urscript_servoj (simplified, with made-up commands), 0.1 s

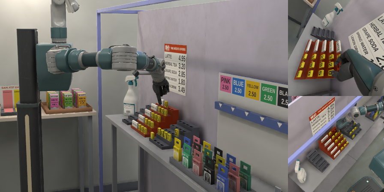R joints 96 41 -102 103 98 -40 -23, 535 8 170, 17 3 -99, 18 98 6, 9, tips 15 30 124, 15 64 125, 6 43 74, -10 40 66, -21 39 59. Torso joints 624. Base. Camera 218 -1996 519, 12 98 -16, 99 -12 0
servoj([1.6727, 0.7076, -1.7859, 1.8058, 1.7184, -0.6902, -0.4049])
rq_move(231)
set_thumb([0.015, 0.030, 0.124])
set_index([0.015, 0.064, 0.125])
set_middle([0.006, 0.043, 0.074])
set_ring([-0.010, 0.040, 0.066])
set_little([-0.021, 0.039, 0.059])
set_torso([0.624])
set_base([0.000, 0.000, 0.0000])

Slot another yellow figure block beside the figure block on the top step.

servoj([1.5934, 0.7225, -1.7004, 1.7113, 1.9712, -0.8964, -0.9573])
set_little([-0.021, 0.039, 0.060])
set_torso([0.623])
